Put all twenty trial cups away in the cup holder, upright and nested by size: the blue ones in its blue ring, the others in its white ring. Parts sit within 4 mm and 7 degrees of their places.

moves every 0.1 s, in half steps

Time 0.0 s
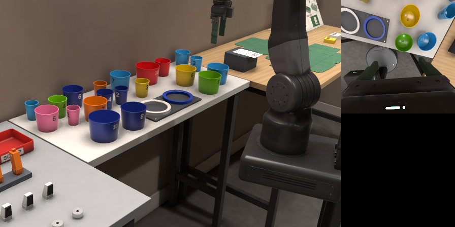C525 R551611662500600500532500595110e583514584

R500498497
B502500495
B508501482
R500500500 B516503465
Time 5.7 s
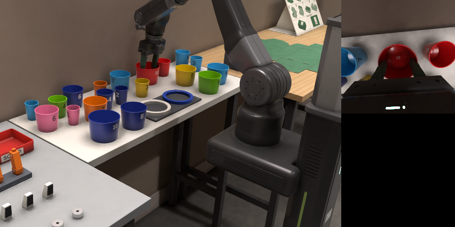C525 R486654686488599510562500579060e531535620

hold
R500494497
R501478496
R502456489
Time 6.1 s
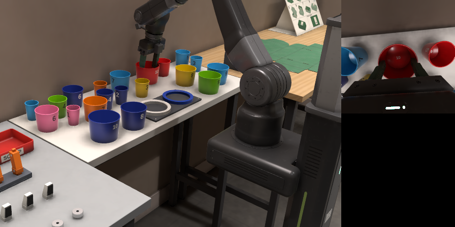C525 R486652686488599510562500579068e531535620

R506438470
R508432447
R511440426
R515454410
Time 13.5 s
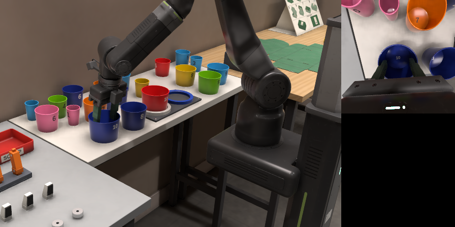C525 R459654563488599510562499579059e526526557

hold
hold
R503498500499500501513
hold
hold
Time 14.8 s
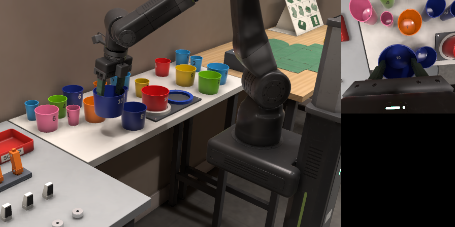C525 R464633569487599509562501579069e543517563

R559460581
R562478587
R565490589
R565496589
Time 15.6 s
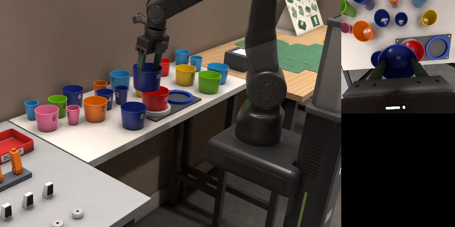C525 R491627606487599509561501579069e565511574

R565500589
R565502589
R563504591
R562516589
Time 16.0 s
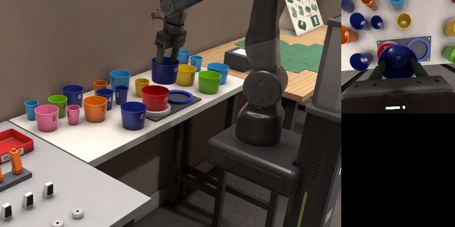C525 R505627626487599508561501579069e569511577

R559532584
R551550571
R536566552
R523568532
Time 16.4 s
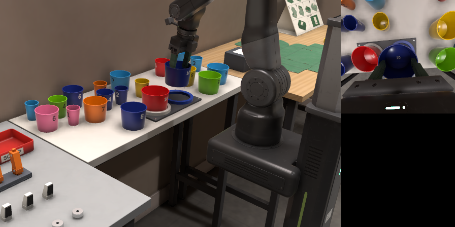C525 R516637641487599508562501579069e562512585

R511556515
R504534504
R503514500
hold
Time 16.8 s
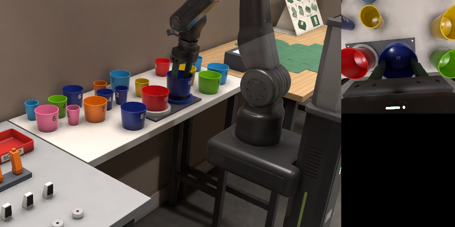C525 R517646643488599509562501579069e556514591

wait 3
R499498499
hold
R500500497
hold
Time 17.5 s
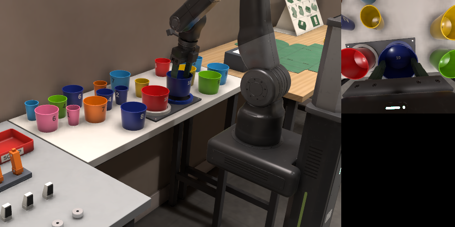C525 R517646642488599509562500579068e556514591

hold
hold
R500512500
R500526500
R500530500
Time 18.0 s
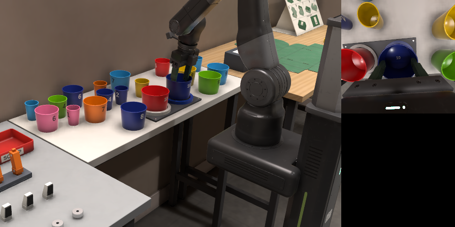C525 R517650642488599509562500579068e554515592

R501524499
R501512499
R501504499
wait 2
R501500499500500500497
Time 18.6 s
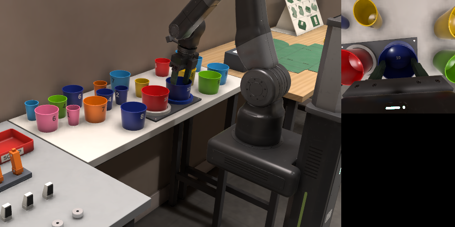C525 R517652642488599509562500579068e551516594

hold
hold
R501500499500500500497
hold
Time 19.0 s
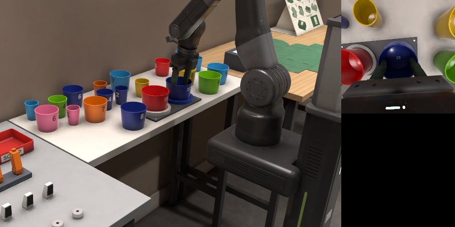C525 R517652642488599509561500579063e551516594

R500498500500500500497
hold
R500500500500500500497
R501500499
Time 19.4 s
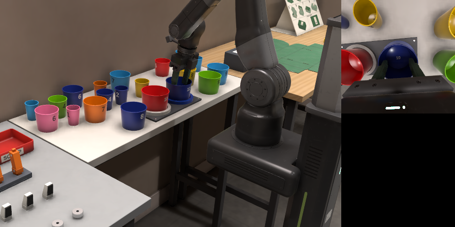C525 R517652642488599509561500579057e551516595

R501500499500500500496
R501488499
R500468500
R503454503
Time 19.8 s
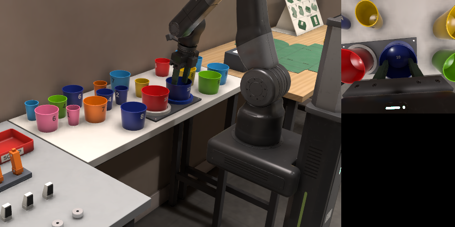C525 R517649642488599509561500579053e554515593

R510448507
R524456522
R543476539
R557492553
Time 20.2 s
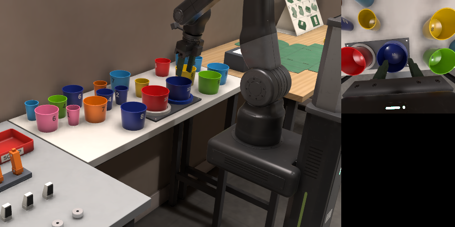C525 R522640647488599509561500579053e561513589

R566500561
R569502566
R571506568
R568510562
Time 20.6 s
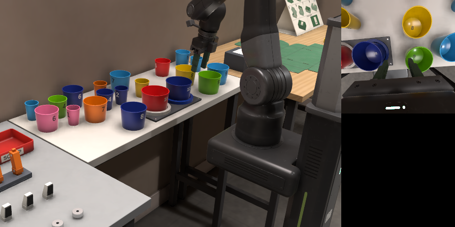C525 R537641661487599509561501579053e564514597

R559514554
R546518542
R529522527
R516518512
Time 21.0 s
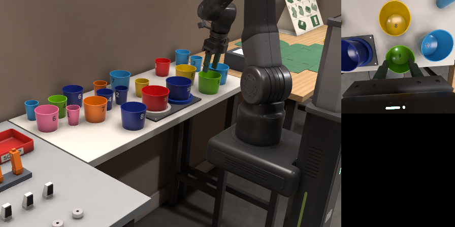C525 R548645671487599509561501579053e565517606

R506508503
hold
hold
hold
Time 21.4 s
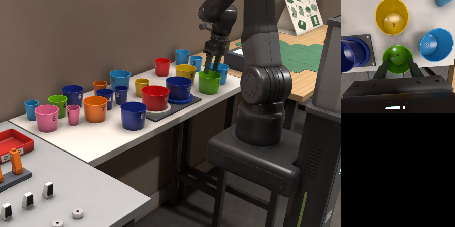C525 R548646671488599509561500579053e564517607

R499516499
R499534499
R500538497
R500530497
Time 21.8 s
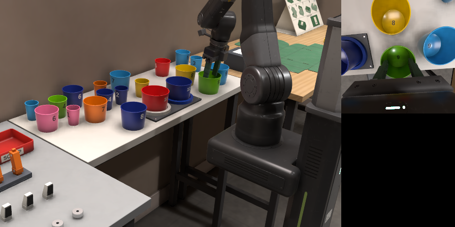C525 R548653671488599509561500579053e562519611

R500518497
hold
hold
hold
R500498500501500501512
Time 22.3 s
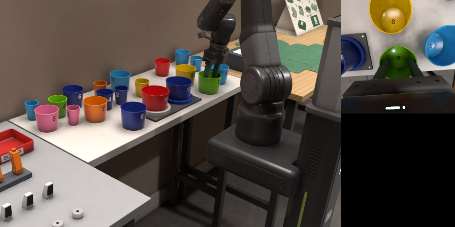C525 R548654671488599509561500579053e561520613

hold
hold
hold
hold
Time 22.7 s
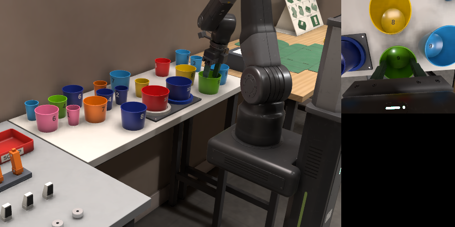C525 R548654671487599510561500579063e561520613

hold
R500486497
R498464496
R491440489
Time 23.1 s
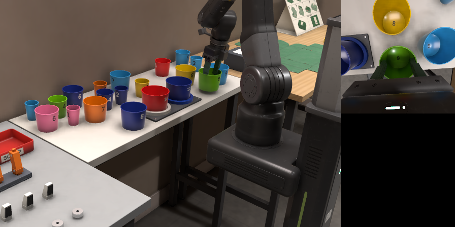C525 R548649671487599510561500579062e563518610

R482422478
R469418463
R454428447
R440448432
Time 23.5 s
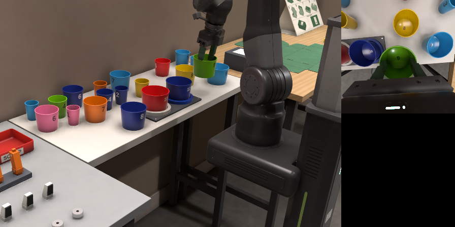C525 R539633662487599510562500579062e567513593

R433468425
R429484421
R427494420
R426500418
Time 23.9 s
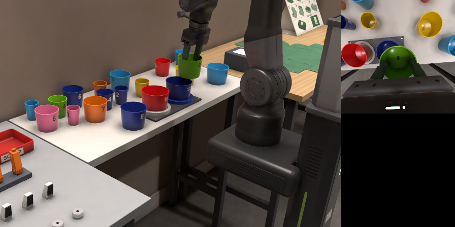C525 R524630645488599510562499579062e570511582

R426502418
R426502418
R427502420
R430502422
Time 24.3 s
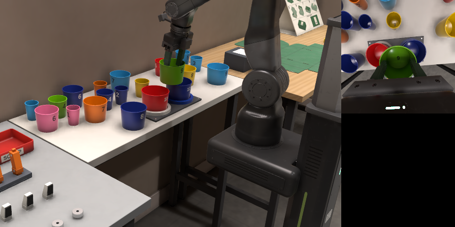C525 R508630628488599510562499579062e568511578

R435502429
R445504441
R459506456
R476504473
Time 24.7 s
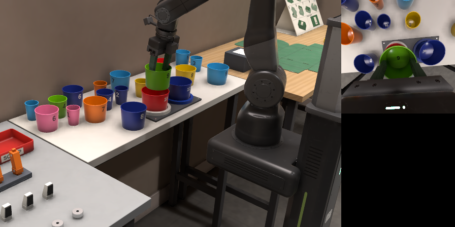C525 R497631616488599510562499579062e564511576

R491502489
R499500499
R500500500
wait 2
R501512501
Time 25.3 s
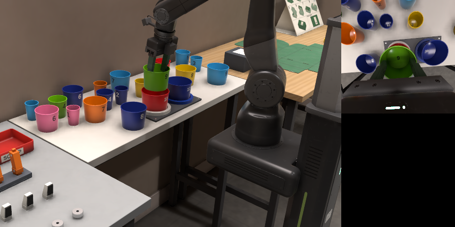C525 R496631615487599510561500579062e564511576

R500528503
R500540503
R500548500
R500554500
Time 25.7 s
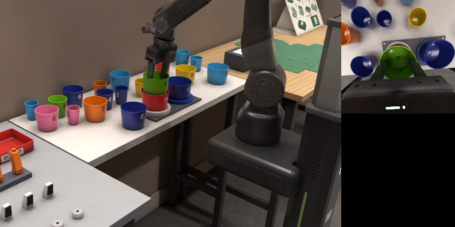C525 R496639616487599510561500579062e556513578

R501556499
R501548499
R503538500
R501522501500500500500
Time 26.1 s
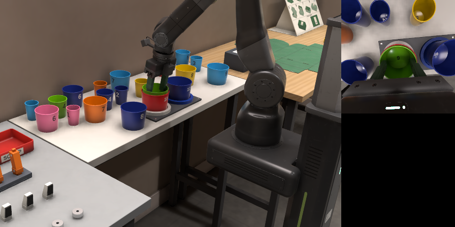C525 R496650616488599510561500579062e546516581

hold
hold
R501500499500500500497
hold
hold
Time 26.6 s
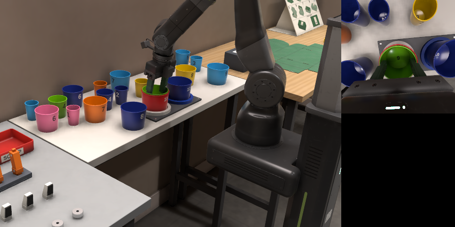C525 R496651616488599510561500579062e546516581

hold
R501500501500500500497
hold
R500492500
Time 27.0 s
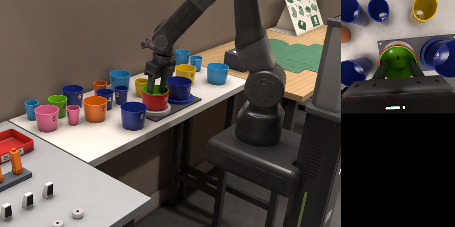C525 R496651616488599510561500579056e545516581

R501472499
R503452503
R510438512
R521444527500500500497
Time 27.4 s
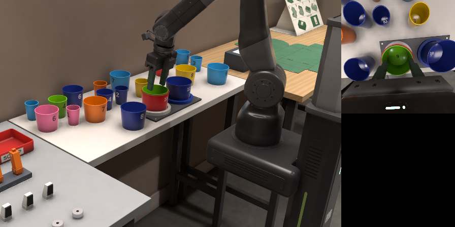C525 R497642617488599510562500579056e554513579

R537464548
R551484569
R559496578
R563500582
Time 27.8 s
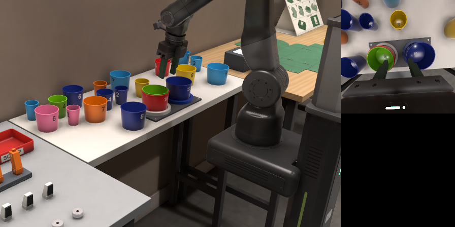C525 R507637630487599509561501579053e561512581

R564500584
R564500584
R564500584
R564500584
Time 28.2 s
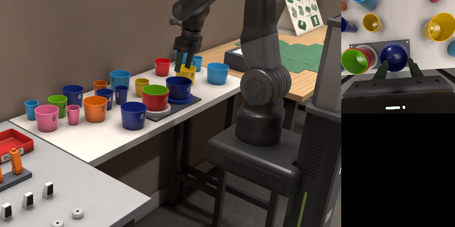C525 R521637648487599509561501579053e563513588

R562500584
R562502584
R564502584
R564504584
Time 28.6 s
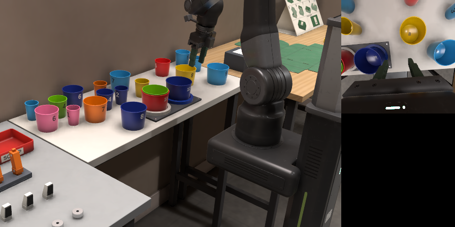C525 R535637666487599509561501579053e563514598

R564506584
R562508584
R563510582
R560514577
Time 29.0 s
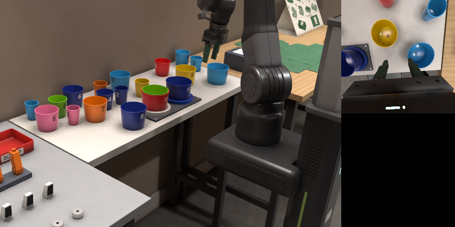C525 R549639685487599509561501579053e565518611

R554520568
R543526556501500499500
R527528536
R513524518
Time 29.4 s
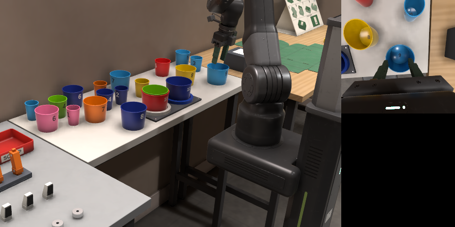C525 R558645697487599509561501579053e567524623

hold
hold
R500498497
hold
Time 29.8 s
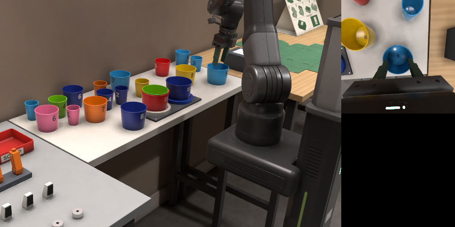C525 R559646698488599510561500579053e567525624

R500506497
R498522496
R498534496
R500536497
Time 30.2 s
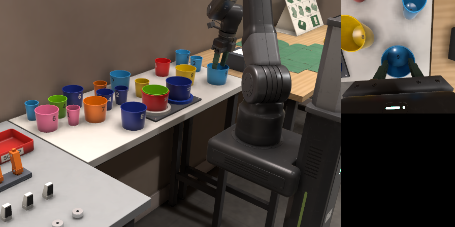C525 R559652698488599510561500579053e566526627

R500528497
hold
R500500497
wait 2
R501498499500500500512
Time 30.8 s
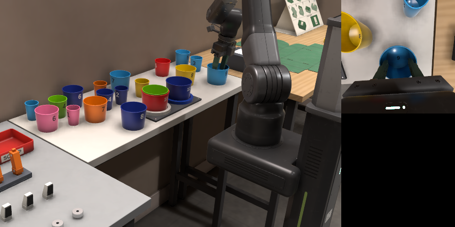C525 R559654698488599510561500579053e565528629

hold
hold
hold
hold
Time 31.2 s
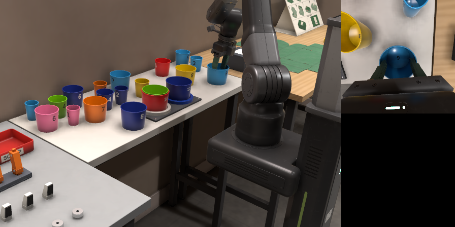C525 R559654698488599509561500579063e565528629

hold
R498490496
R497468494
R491444486
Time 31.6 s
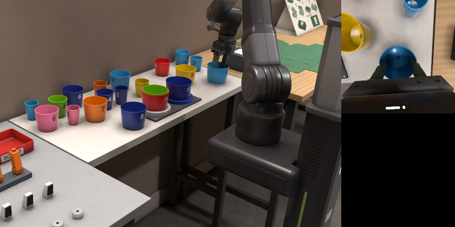C525 R558652698488599509561500579062e566527627

R479426470
R465424452
R452434434
R443450420
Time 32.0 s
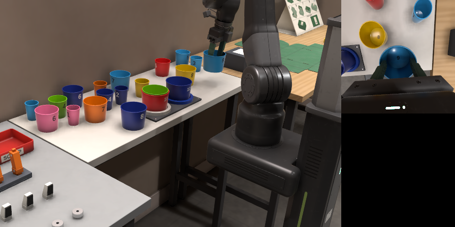C525 R551637688488599510561500579062e566519612

R438466413
R435480411
R434488409
R435494408
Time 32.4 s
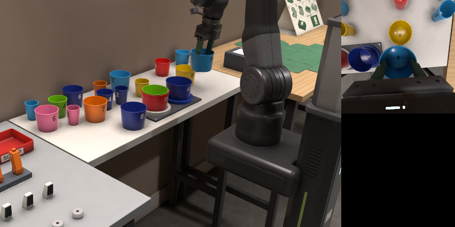C525 R537631669488599510561499579062e566514596

R434498409
R435500411
R440500418
R447500430
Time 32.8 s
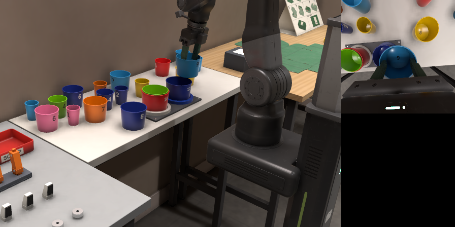C525 R523631650488599510562499579062e566512585

R461500448
R474500466
R488500484
hold
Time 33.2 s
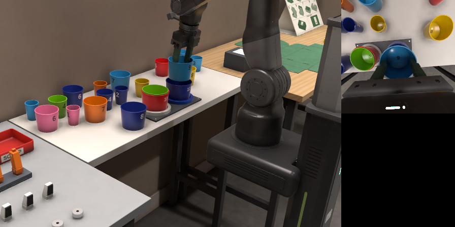C525 R517631642488599510561499579062e566511582

hold
R501514499
R501532499
R500544500
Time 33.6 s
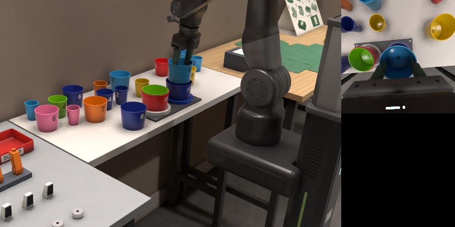C525 R517635642488599510561500579062e564512584

R501550501
R501554499
R501554499
R501546499
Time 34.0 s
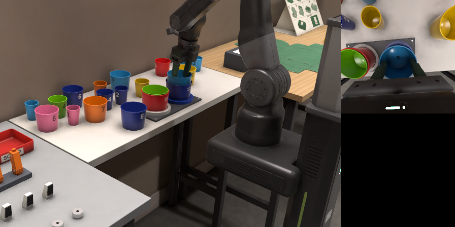C525 R517646642488599509561500579062e556514591

R500534500
R501518499
hold
R501500499
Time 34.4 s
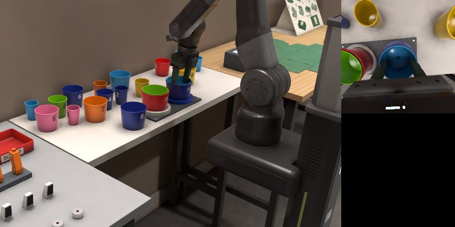C525 R517651642488599510561500579062e552516594

hold
R500500500500500500497
hold
hold
R501500499500500500497
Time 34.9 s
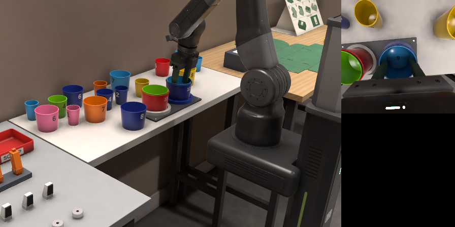C525 R517651643488599510561500579057e552516594

hold
R501500499500500500497
hold
R500498500500500500497
